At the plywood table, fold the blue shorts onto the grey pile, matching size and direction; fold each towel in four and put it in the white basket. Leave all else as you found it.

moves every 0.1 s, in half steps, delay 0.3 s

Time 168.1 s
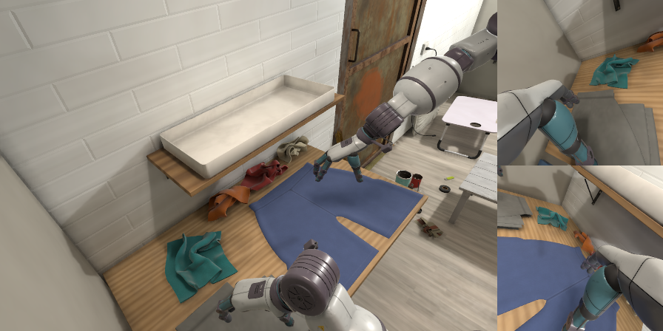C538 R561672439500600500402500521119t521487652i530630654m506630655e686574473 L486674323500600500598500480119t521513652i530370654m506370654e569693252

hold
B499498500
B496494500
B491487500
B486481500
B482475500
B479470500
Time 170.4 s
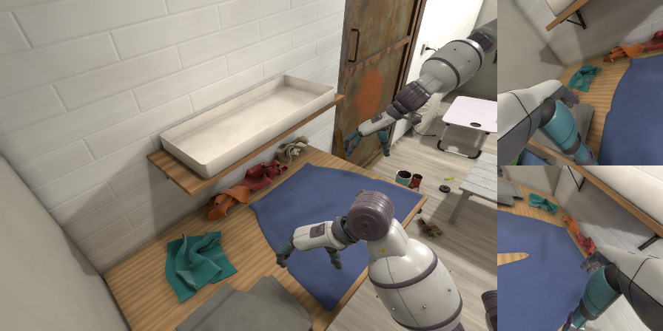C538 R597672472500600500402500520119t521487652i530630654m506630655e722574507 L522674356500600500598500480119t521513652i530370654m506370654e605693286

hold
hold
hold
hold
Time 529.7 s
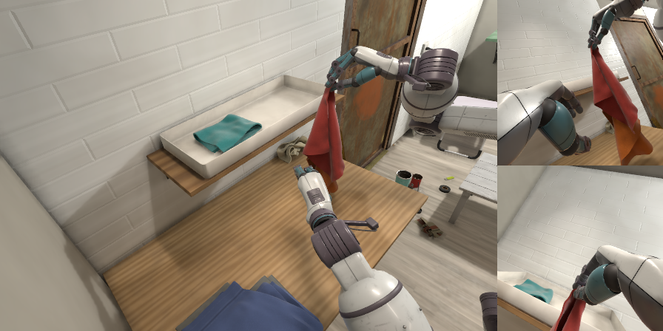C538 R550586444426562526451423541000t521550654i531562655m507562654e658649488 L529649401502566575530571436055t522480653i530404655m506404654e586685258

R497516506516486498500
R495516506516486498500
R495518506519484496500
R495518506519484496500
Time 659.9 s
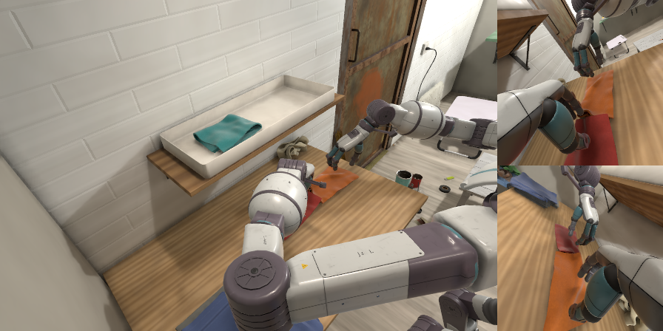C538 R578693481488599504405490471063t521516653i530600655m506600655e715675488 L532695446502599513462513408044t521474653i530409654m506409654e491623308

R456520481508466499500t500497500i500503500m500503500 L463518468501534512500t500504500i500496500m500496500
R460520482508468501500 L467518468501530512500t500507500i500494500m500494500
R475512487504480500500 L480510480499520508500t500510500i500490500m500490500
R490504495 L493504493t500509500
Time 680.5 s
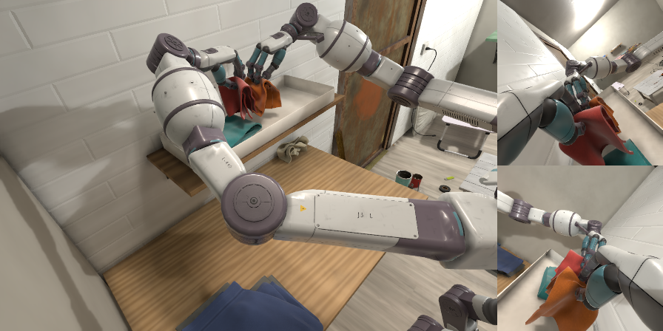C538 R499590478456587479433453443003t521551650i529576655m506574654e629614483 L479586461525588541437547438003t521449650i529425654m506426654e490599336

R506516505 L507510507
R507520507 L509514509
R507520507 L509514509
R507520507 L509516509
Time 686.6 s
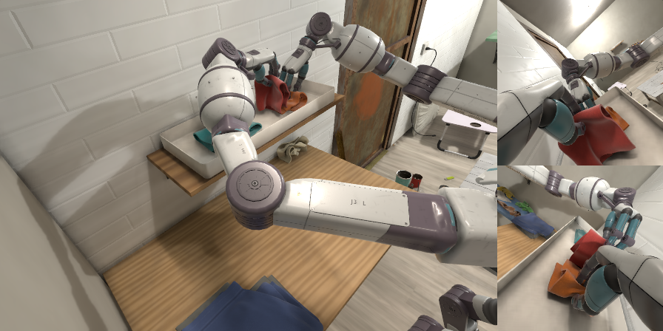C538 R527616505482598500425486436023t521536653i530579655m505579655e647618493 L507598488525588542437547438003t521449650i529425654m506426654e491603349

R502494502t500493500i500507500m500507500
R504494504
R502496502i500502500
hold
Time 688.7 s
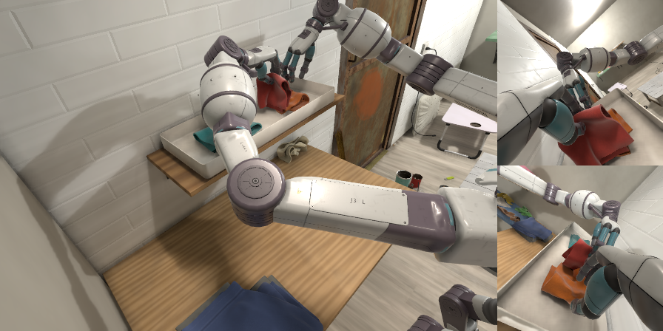C538 R534602511480598499425484436042t521527653i530589655m505590655e649609494 L509597490525587541437547438003t521449650i529425654m506426654e492603351

R521480512498500502500 L507500507
R525482515 L505500507e500496500
R525480515 L508500505e500496500
R525478515500500502500 L508500505502500498500e498500500
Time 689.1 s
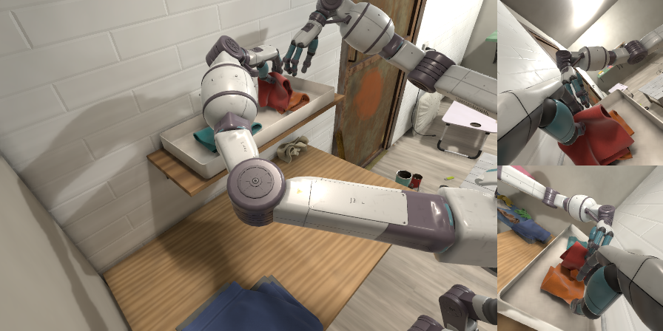C538 R537597513479598498425482436042t521527653i530589655m505590655e650606494 L511596491526587542437548439003t521449650i529425654m506426654e492603352

R523480512 L508500505
R523480514 L506500505
R523480514498500500500 L506498505
R525482515 L506500505
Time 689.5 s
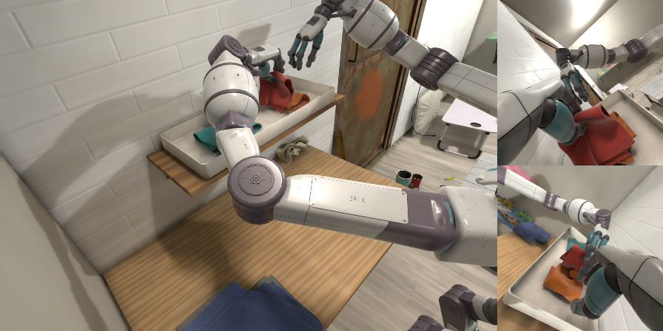C538 R542593516478597498425481437042t521527653i530589655m505590655e653605496 L512597492526587543438549439003t521449650i529425654m506426654e492602353

R525482513498500502500 L508500505
R523480512 L507500507
R523482514 L508500505502500498500
R515488510
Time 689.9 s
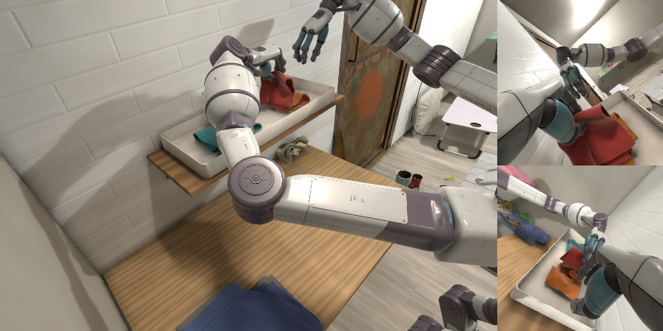C538 R547589519477597497425480437042t521527653i530589655m505590655e656603496 L513596493527586543438549439003t521449650i529425654m506426654e492602353

Re510494501
L500500500
R498498500
hold
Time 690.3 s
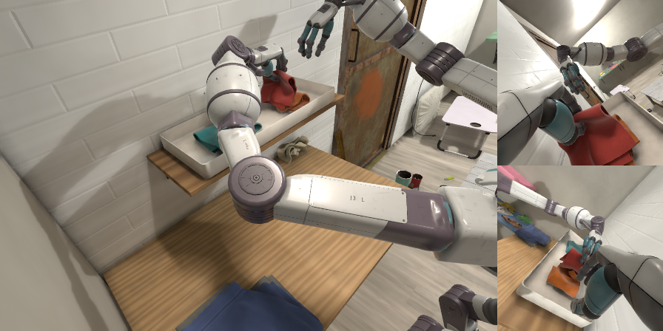C538 R551585522476597496425479437042t521527653i530589655m505590655e658601497 L515596494527586544438550440003t521449650i529425654m506426654e492603354

hold
hold
hold
L496504498
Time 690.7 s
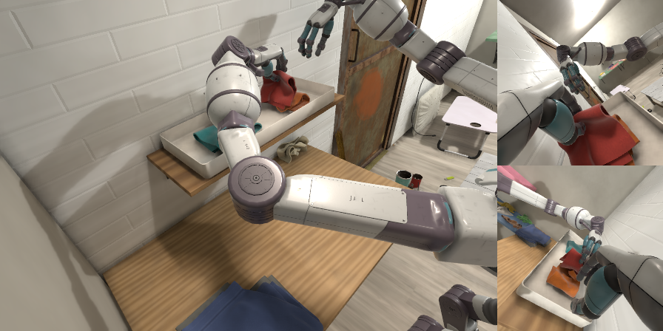C538 R551585522476597496425479437042t521527653i530589655m505590655e658600497 L515597494527586544438550440003t521449650i529425654m506426654e492603354

L491510493
L487512489500500498500
L487512489
L487510489
L487510489
L487510487
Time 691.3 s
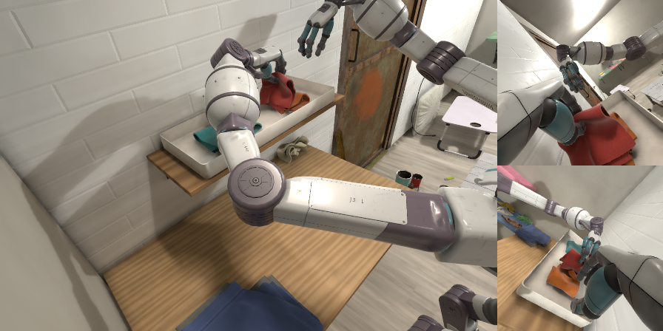C538 R551585522476597496425479437042t521527653i530589655m505590655e658600497 L513598493527586544438551440003t521449650i529425654m506426654e492604352

L487510487
L485510486e497502486
L485510486e497502486
L485510486e497504486
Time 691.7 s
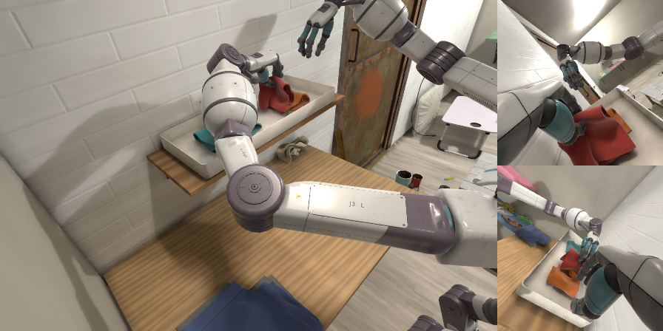C538 R551585522476597496425479437042t521527653i530589655m505590655e658600497 L511600491528586544439551440003t521449650i529425654m506426654e491606350

L486512484e495506485
L483508486
L482510484
L484504484500500502500
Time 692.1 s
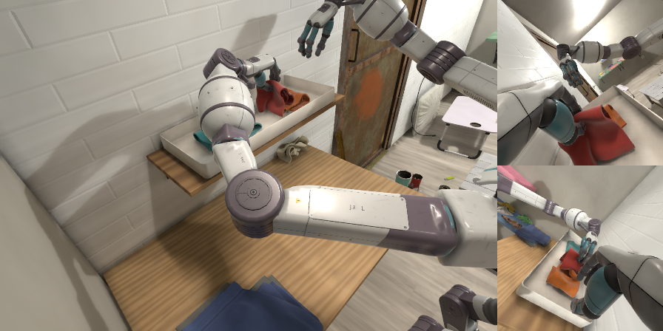C538 R551585522476597496425479437042t521527653i530589655m505590655e658600497 L508603488528586544439551440003t521449650i529425654m506426654e491607347

L484512482
L486510484498500502500
L483512486496500502500
L483512486
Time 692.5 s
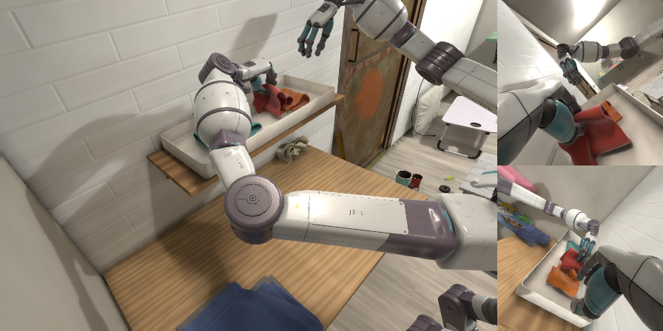C538 R551585522476597496425479437042t521527653i530589655m505590655e657601497 L504605485527586544438550440003t521449650i529425654m506426654e490608344

L483512486498500502500
L484510484498500504500e499494488
L486510484498500504500
L485508486498500504500
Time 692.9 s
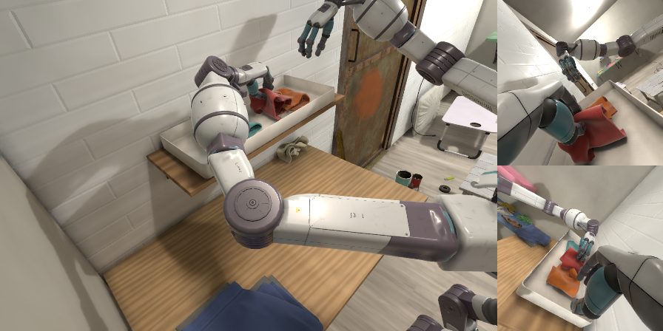C538 R551585522476597496425479437042t521527653i530589655m505590655e658601497 L501607481526587542438549439003t521449650i529425654m506426654e490609342

L487516489496500504500
L487510491496500504500
L487510489496500504500
L487508487495500506500
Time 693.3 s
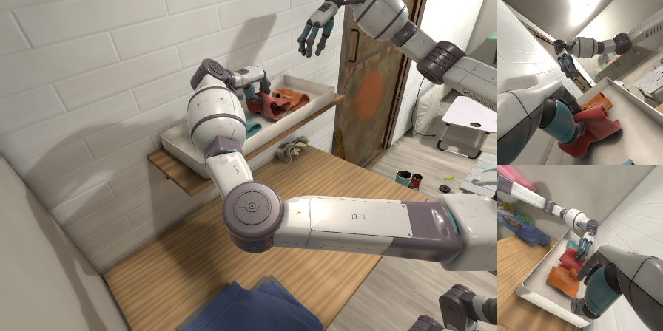C538 R551585522476597496425479437042t521527653i530589655m505590655e658600497 L498609478524588541437546438003t521449650i529425654m506426654e490608340

L489510487495500506500
L489510489496500504500
L487510491496500504500
L487510491496500504500
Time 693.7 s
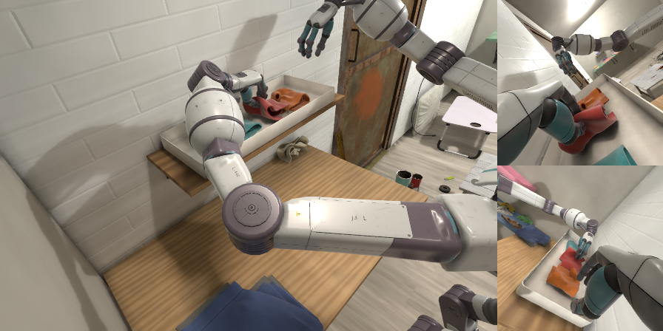C538 R551585522476597496425479437042t521527653i530589655m505590655e658600497 L495611476522590538435542436003t521449650i529425654m506426654e490608339

L489508491496500504500
hold
L498500496t504475489
hold
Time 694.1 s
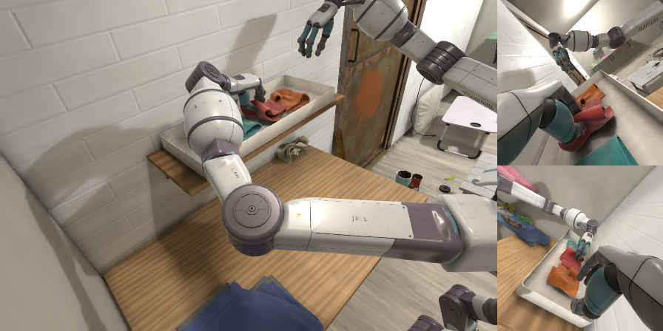C538 R551585522476597496425479437042t521527653i530589655m505590655e658600497 L492614473519592535434538435004t521449650i529425654m506426654e489608338

hold
hold
L498502500498500504500
L498502500493500507500
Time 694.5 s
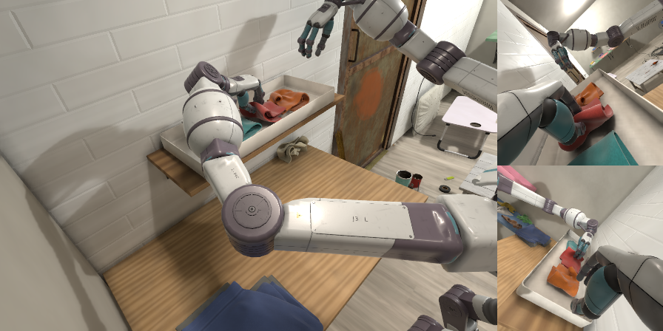C538 R551585522476597496425479437042t521527653i530589655m505590655e658600497 L491614472518592534434537435004t521449650i529425654m506426654e489608337

L498500500491500509500e501478506
L498500500491500511500
L498500498491500511500
L498500498491500511500t503476490i501521492m500509496
L498502498491500511500t503479492i501519493m500508497
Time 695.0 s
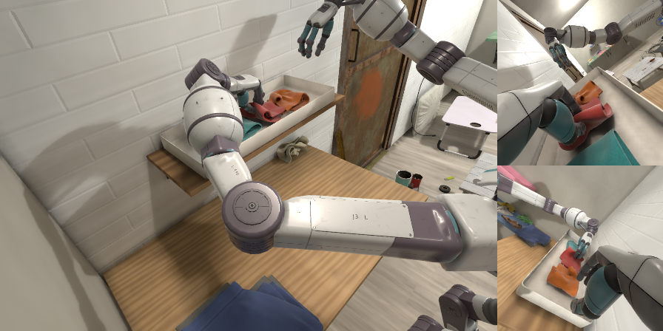C538 R551585522476597496425479437042t521527653i530589655m505590655e658600497 L491615472514594530432532434004t521450651i528425654m506426654e490606338

L500502500491500511500t503480493i500518494m500507497
L500500500489500511500t501487495i499513495m500505498
L500496500489500511500t500499499i499506498m500502499
L498496498489500511500t499511502i500497500m500496501
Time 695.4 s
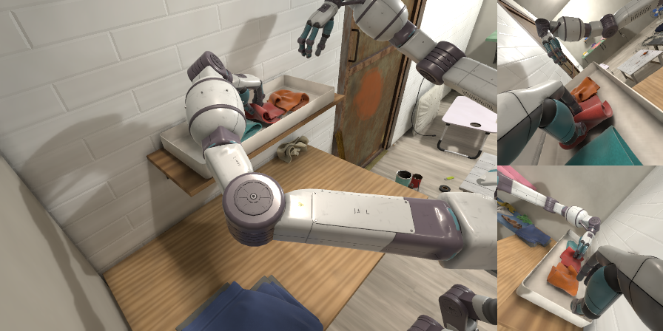C538 R551585522476597496425479437042t521527653i530589655m505590655e658601497 L490615471507597524430522432004t522450651i530425654m506426654e490602340

L496494496491500511500t499508502i500499500m500499501
L491494491493500507500t500510501i500496500m501495500
L485496486495500506500t500511500i500493500m501493500
L482496484496500504500t500512500i500490500m500490500
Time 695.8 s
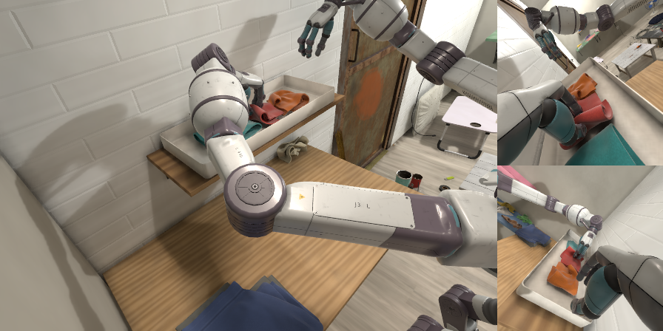C538 R551585522476597496425479437042t521527653i530589655m505590655e658601497 L489615471499599517429511431009t521455652i530425654m505425654e491599343

L482496482t500510500i500490500m500490500
L482496482498500502500i500492500m500492500e499490492
L482496484498500502500i500496500
L484494484m500498500
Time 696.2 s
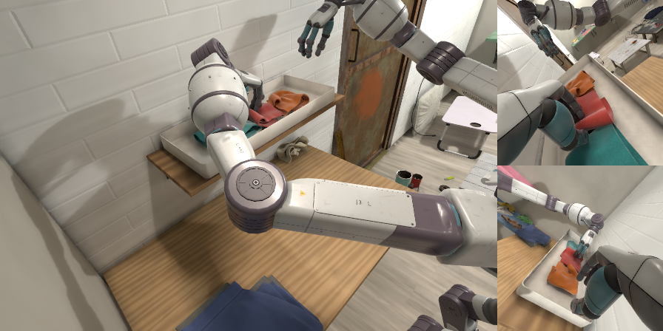C538 R551585522476597496425479437042t521527653i530589655m505590655e658601497 L487614468495599513429506430031t521468653i530417655m506417655e491597343

L484498482
L482492484
L482492484
L485488486502500498500
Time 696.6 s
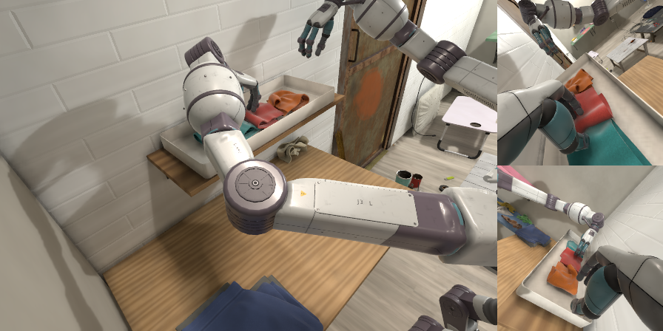C538 R551585522476597496425479437042t521527653i530589655m505590655e658600497 L483613464494599512429504430044t521474653i530410655m506410655e491596341

L489482489
L493476493504500496500
L496474496505500494500
L496476496507500493500
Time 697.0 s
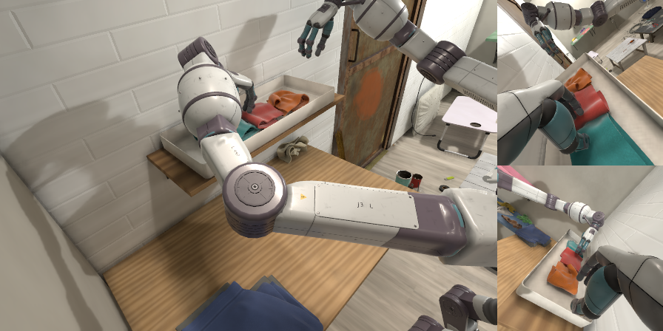C538 R551585522476597496425479437042t521527653i530589655m505590655e658600497 L479611461495599512428505430044t521474653i530410655m506410655e491596340

L496478498507500493500
L496478498507500495500e500496498
L500478498505500494500e503490494
L504478498505500494500e500498498
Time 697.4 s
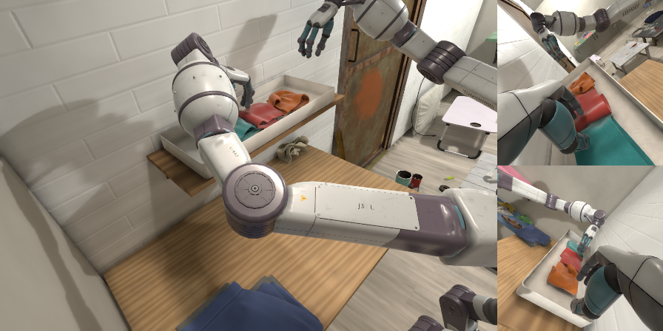C538 R551585522476597496425479437042t521527653i530589655m505590655e658600497 L479606460498599516429510431044t521474653i530410655m506410655e491596339

L508478501507500493500e501498494
L510482503507500493500e501502494
L508484503507500493500
L508480505507500493500
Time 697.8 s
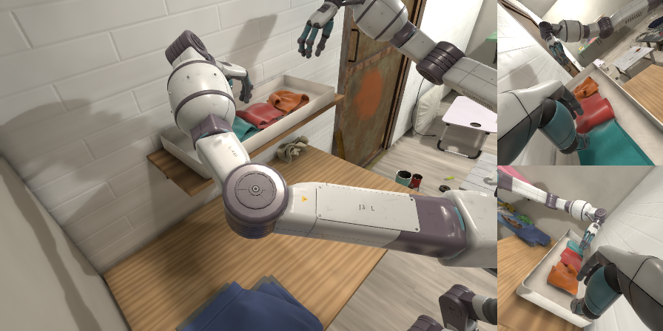C538 R551585522476597496425479437042t521527653i530589655m505590655e658600497 L479601460503598520429516431044t521474653i530410655m506410655e491595338

L508484503507500493500
L508484501507500495500
L508484501507500495500
L508484501507500493500
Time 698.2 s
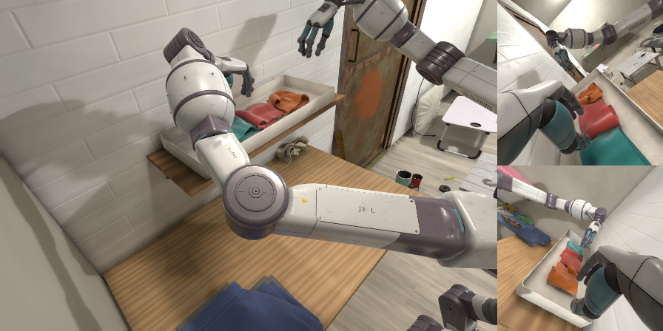C538 R551585522476597496425479437042t521527653i530589655m505590655e658601497 L481597461508597525430523432044t521474653i530410655m506410655e491596338

L508486503505500492500
L504492502502500496500
L502496500
hold
